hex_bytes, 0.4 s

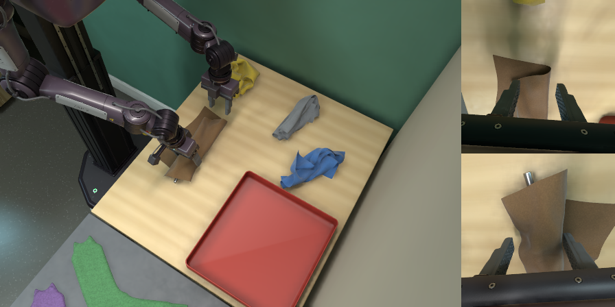R -110 1121 606, 22 97 6, -84 16 52, 69. L -12 1081 768, 0 99 -16, 84 -8 -53, 50. Base. Camera 1957, 2 88 48, 100 -2 0

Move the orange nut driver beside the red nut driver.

8337BC66674284282168F8008008008008008008C1800800800
